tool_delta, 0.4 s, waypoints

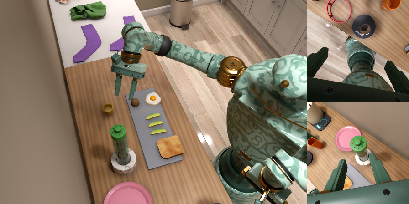R -100 766 592, -20 79 -58, -94 1 34, 44. L 319 831 256, 0 100 0, -65 0 76, 110. Base. Camera 1196, 1 81 59, 100 -1 0

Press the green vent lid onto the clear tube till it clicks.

done
